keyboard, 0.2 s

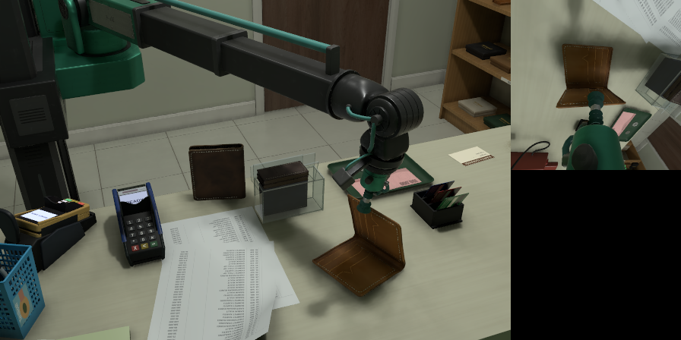R 169 569 779, -15 98 9, -81 -18 55, 40. Camera 696, -2 53 85, 100 3 0

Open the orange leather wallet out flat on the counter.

> d1 f4 s3 i5 e2 l6
